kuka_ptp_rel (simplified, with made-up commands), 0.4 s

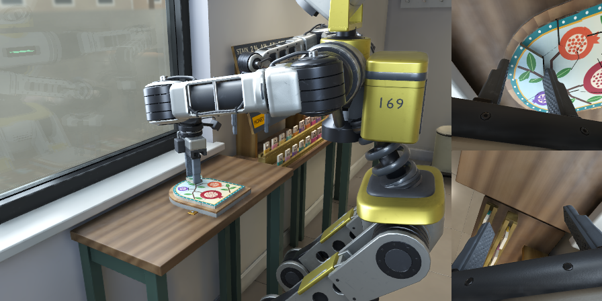R joints 102 67 -110 124 -91 80 -63, 355 -262 120, 0 0 -100, 86 51 0, 90. L joints 82 7 -100 79 84 -78 -58, 440 -27 40, -1 0 -100, -74 67 1, 45. Torso joints 274. Base. Camera -106 953 488, 39 -86 -32, -91 -40 -3

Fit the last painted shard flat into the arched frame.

L: PTP_REL {A1 -0.52, A2 -1.87, A3 -0.12, A4 -3.70, A5 1.92, A6 -2.54, A7 -2.12}
L: GRIP(39.7)
